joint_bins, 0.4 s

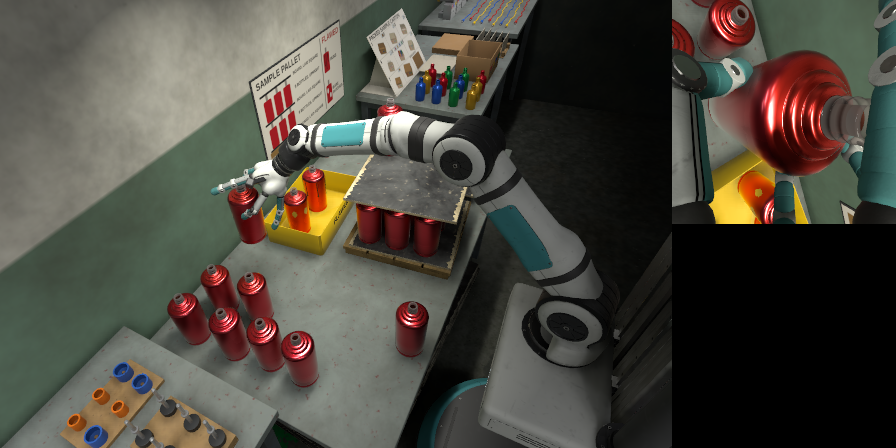R joints 10 38 72 43 39 25, 853 -30 343, 63 33 -71, 46 -89 0, 76, tips 0 -50 146, 96 -31 142, 26 38 147, -24 34 146, -89 -29 145. Torso joints 590. Base. Camera 209 583 1040, 38 -62 -69, -89 -46 -8

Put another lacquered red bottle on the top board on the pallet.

151 97 156 130 135 121 98 128 128 128 128 128 128 128 128 128 128 128 128 128 128 128 128 128 128 128
